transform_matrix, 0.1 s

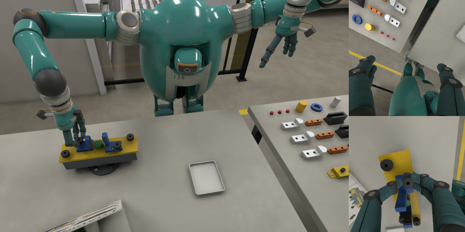R 398 -445 966, -1 1 -100, -99 15 1, 16, tips 0 -16 145, 12 15 146, -12 18 146. L 300 270 1152, 1 0 -100, 42 -91 1, 126, tips 0 75 145, 12 -74 147, -12 -74 147. Base. Camera 918 -227 1548, -70 15 -70, 19 98 2
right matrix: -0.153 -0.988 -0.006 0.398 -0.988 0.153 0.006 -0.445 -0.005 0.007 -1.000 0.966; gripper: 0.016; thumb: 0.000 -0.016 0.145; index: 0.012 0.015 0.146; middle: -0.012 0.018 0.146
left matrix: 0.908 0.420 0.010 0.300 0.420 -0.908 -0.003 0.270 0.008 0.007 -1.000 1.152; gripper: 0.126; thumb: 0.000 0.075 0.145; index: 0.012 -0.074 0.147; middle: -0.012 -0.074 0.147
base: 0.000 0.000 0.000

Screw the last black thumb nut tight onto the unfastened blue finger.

right matrix: -0.564 -0.826 -0.007 0.397 -0.826 0.564 0.000 -0.445 0.004 0.006 -1.000 0.966; gripper: 0.001; thumb: 0.000 -0.006 0.141; index: 0.012 0.008 0.143; middle: -0.012 0.007 0.142
